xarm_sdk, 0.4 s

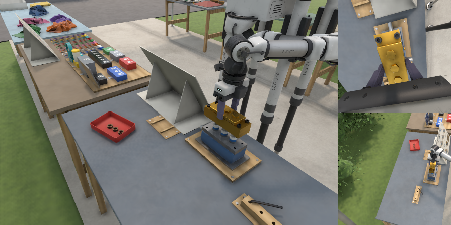R 506 204 193, 0 0 -100, -100 0 0, 56. Base. Camera 1037 599 639, -48 -66 -58, -81 58 0
arm.set_servo_cartesian([505.7, 203.9, 192.9, 179.8, 0.0, -90.2])
arm.set_gripper_position(432)
base.move(0.0, 0.0, 0.0)

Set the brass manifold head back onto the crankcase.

arm.set_servo_cartesian([499.6, 203.4, 185.4, 179.9, -0.1, -90.1])
arm.set_gripper_position(355)
base.move(0.0, 0.1, 0.0)
